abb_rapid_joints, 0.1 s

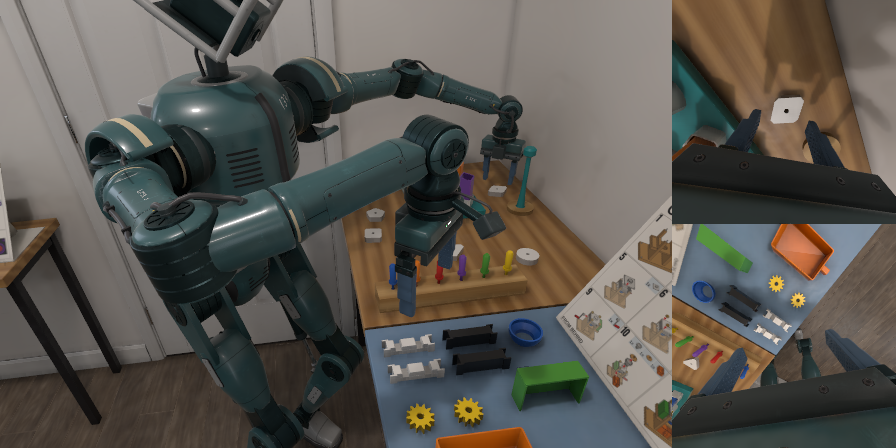R joints 96 23 -85 88 -85 97 -114, 484 -68 250, 0 0 -100, 0 -100 0, 110. L joints 71 80 -94 53 -78 71 -118, 352 687 54, -1 -1 -100, 100 3 -1, 63. Torso joints 409. Base. Camera 686 -516 660, -53 66 -53, 80 59 -7
T_ROB_R: MoveAbsJ [96.1,22.7,-85.1,87.6,-84.7,97.5,-114.5], vmax, fine, tool0;
T_ROB_R: g_MoveTo 110.0;
T_ROB_L: MoveAbsJ [70.8,80.5,-93.6,52.8,-78.3,71.1,-118.1], vmax, fine, tool0;
T_ROB_L: g_MoveTo 62.7;
Set_torso [409.5];
Set_base [0.0,0.0,0.0];

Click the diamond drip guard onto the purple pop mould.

T_ROB_L: MoveAbsJ [69.2,79.5,-94.0,51.8,-77.6,69.2,-118.7], vmax, fine, tool0;
Set_base [0.1,0.1,0.0];
